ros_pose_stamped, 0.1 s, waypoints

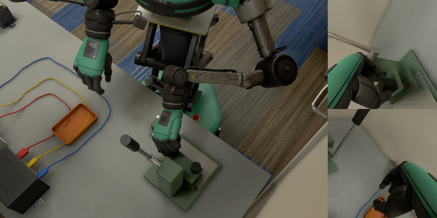R 489 -23 282, 0 0 -100, 100 0 0, 13, tips 15 27 124, 15 66 125, 6 43 75, -10 40 67, -21 39 60. L 534 183 108, 20 42 -88, -96 27 -9, 12, tips 15 -28 124, 16 -65 125, 6 -45 63, -10 -43 56, -22 -42 51. Base. Camera 853 309 958, -45 -20 -87, -35 94 -4
right_pose: {position: {x: 0.4886, y: -0.0232, z: 0.2825}, orientation: {x: 0.707, y: 0.707, z: 0.000, w: 0.000}}
right_gripper: {position: 0.0128}
right_thumb: {thumb_x: 0.0147, thumb_y: 0.0268, thumb_z: 0.1241}
right_index: {index_x: 0.0154, index_y: 0.0659, index_z: 0.1249}
right_middle: {middle_x: 0.0061, middle_y: 0.0435, middle_z: 0.0746}
right_ring: {ring_x: -0.0101, ring_y: 0.0404, ring_z: 0.0666}
right_little: {little_x: -0.0214, little_y: 0.0391, little_z: 0.0600}
left_pose: {position: {x: 0.5339, y: 0.1826, z: 0.1077}, orientation: {x: -0.593, y: 0.768, z: 0.110, w: 0.216}}
left_gripper: {position: 0.0117}
left_thumb: {thumb_x: 0.0150, thumb_y: -0.0281, thumb_z: 0.1237}
left_index: {index_x: 0.0156, index_y: -0.0649, index_z: 0.1253}
left_middle: {middle_x: 0.0064, middle_y: -0.0446, middle_z: 0.0626}
left_ring: {ring_x: -0.0103, ring_y: -0.0429, ring_z: 0.0558}
left_little: {little_x: -0.0218, little_y: -0.0417, little_z: 0.0509}
base: {forward: 0.0000, left: 0.0000, turn_left: 0.000}

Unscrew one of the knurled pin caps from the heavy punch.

right_pose: {position: {x: 0.4876, y: -0.0237, z: 0.2825}, orientation: {x: 0.707, y: 0.707, z: 0.000, w: 0.000}}
right_gripper: {position: 0.0129}
right_thumb: {thumb_x: 0.0148, thumb_y: 0.0266, thumb_z: 0.1241}
right_index: {index_x: 0.0152, index_y: 0.0663, index_z: 0.1250}
right_middle: {middle_x: 0.0060, middle_y: 0.0434, middle_z: 0.0746}
right_ring: {ring_x: -0.0102, ring_y: 0.0400, ring_z: 0.0657}
right_little: {little_x: -0.0208, little_y: 0.0386, little_z: 0.0592}
left_pose: {position: {x: 0.5323, y: 0.1828, z: 0.1074}, orientation: {x: -0.406, y: 0.881, z: 0.060, w: 0.235}}
left_gripper: {position: 0.0148}
left_thumb: {thumb_x: 0.0148, thumb_y: -0.0253, thumb_z: 0.1238}
left_index: {index_x: 0.0147, index_y: -0.0649, index_z: 0.1250}
left_middle: {middle_x: 0.0063, middle_y: -0.0445, middle_z: 0.0633}
left_ring: {ring_x: -0.0105, ring_y: -0.0433, ring_z: 0.0556}
left_little: {little_x: -0.0210, little_y: -0.0409, little_z: 0.0516}
base: {forward: 0.0002, left: -0.0002, turn_left: 0.000}
